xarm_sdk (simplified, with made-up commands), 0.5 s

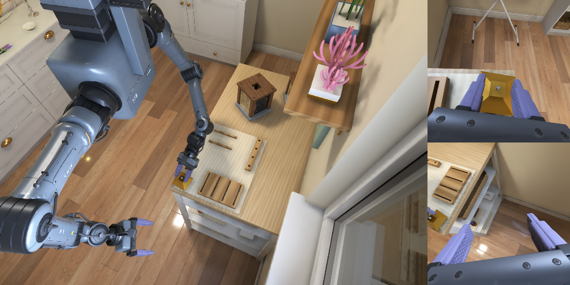R 212 -456 1062, 58 24 -77, 37 -93 -1, 94. L 209 -114 866, -24 -67 -71, -94 34 0, 46. Base. Camera 507 -608 2045, -13 52 -84, 97 23 -2
right.set_servo_cartesian([211.8, -455.9, 1062.3, -179.3, -39.2, 21.4])
right.set_gripper_position(850)
left.set_servo_cartesian([208.5, -113.6, 866.2, -179.9, -45.0, -109.7])
left.set_gripper_position(412)
base.move(0.0, 0.0, 0.0)

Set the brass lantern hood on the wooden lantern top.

left.set_servo_cartesian([207.6, -115.1, 859.7, -179.9, -45.0, -109.6])
left.set_gripper_position(51)
base.move(0.0, -0.1, 0.0)
